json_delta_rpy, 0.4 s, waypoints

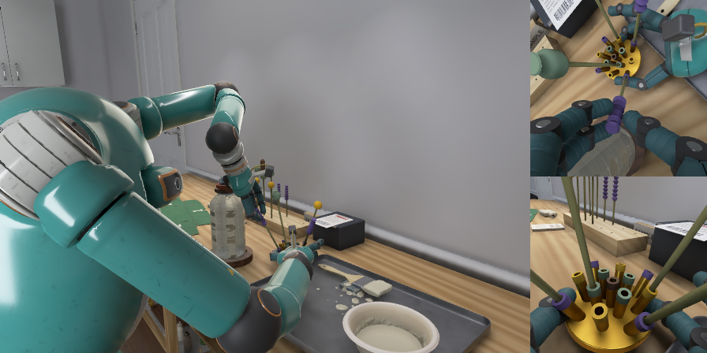R 478 216 33, 26 94 -22, 96 -23 14, 85, tips 0 -49 148, 12 76 146, -12 29 147. L 373 190 158, 37 31 -88, -26 -87 -42, 7, tips 0 13 145, 12 -13 147, -12 -11 147. Base. Camera 211 -711 447, 20 96 -21, 98 -21 -3

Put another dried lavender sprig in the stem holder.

{"right": {"position": {"x": -0.5, "y": 0.7, "z": -2.2}, "rotation": {"roll": -0.5, "pitch": -0.3, "yaw": 0.1}, "grip": 0.55, "thumb": {"thumb_x": 0.0, "thumb_y": 3.4, "thumb_z": 0.5}, "index": {"index_x": 0.0, "index_y": 0.1, "index_z": -0.1}, "middle": {"middle_x": 0.0, "middle_y": -13.0, "middle_z": -3.9}}, "left": {"position": {"x": 0.2, "y": 0.1, "z": -0.1}, "rotation": {"roll": -0.6, "pitch": 0.0, "yaw": 0.0}, "grip": 0.15, "thumb": {"thumb_x": 0.0, "thumb_y": 5.7, "thumb_z": -0.1}, "index": {"index_x": 0.0, "index_y": -4.8, "index_z": 0.0}, "middle": {"middle_x": 0.0, "middle_y": -6.7, "middle_z": -0.1}}}
